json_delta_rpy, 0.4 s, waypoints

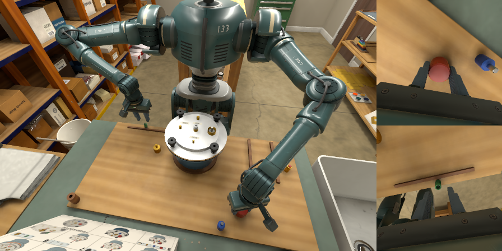R 221 -266 75, -13 3 -99, -1 -100 -3, 36. L 553 194 35, 0 1 -100, 33 -94 -1, 40. Base. Camera 774 51 676, -67 -12 -74, -16 99 -1

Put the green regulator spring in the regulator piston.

{"right": {"position": {"x": -0.5, "y": 2.9, "z": -41.5}, "rotation": {"roll": -1.9, "pitch": -7.6, "yaw": -0.1}, "grip": 0.21}, "left": {"position": {"x": 0.0, "y": -0.2, "z": 0.1}, "rotation": {"roll": 0.0, "pitch": -0.1, "yaw": 0.0}, "grip": 0.33}}
